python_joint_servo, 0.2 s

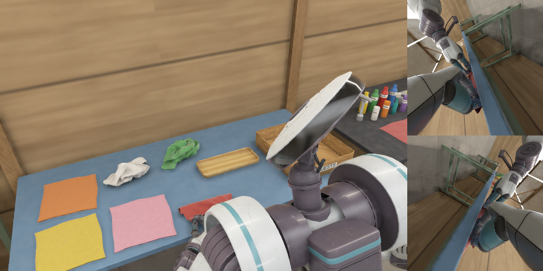R joints 22 38 -42 120 -30 -16 -32, 594 -49 826, 99 -1 -11, 0 100 -5, 0, tips 21 50 153, 31 63 155, 6 62 153. L joints 11 38 -27 120 -4 -2 -53, 585 118 828, 99 0 -10, 0 100 -7, 0, tips 26 -53 153, 29 -69 154, 8 -58 152. Torso joints 482. Base. Camera -342 420 1898, 78 -30 -55, -38 -92 -4
right.servo_j([0.378, 0.671, -0.728, 2.103, -0.515, -0.271, -0.553])
right.gripper.move(0.000)
right.move_thumb(0.021, 0.050, 0.153)
right.move_index(0.031, 0.063, 0.155)
right.move_middle(0.006, 0.062, 0.153)
left.servo_j([0.184, 0.666, -0.466, 2.094, -0.061, -0.031, -0.929])
left.gripper.move(0.000)
left.move_thumb(0.026, -0.053, 0.153)
left.move_index(0.029, -0.069, 0.154)
left.move_middle(0.008, -0.058, 0.152)
torso.move(0.482)
base.move(0.000, 0.000, 0.000)

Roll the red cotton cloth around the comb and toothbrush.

right.servo_j([0.357, 0.683, -0.708, 2.110, -0.519, -0.257, -0.546])
right.gripper.move(0.027)
right.move_thumb(0.022, 0.025, 0.154)
right.move_index(0.030, 0.089, 0.156)
right.move_middle(0.006, 0.091, 0.155)
left.servo_j([0.168, 0.681, -0.450, 2.099, -0.057, -0.017, -0.923])
left.gripper.move(0.026)
left.move_thumb(0.022, -0.031, 0.154)
left.move_index(0.030, -0.094, 0.155)
left.move_middle(0.006, -0.094, 0.156)
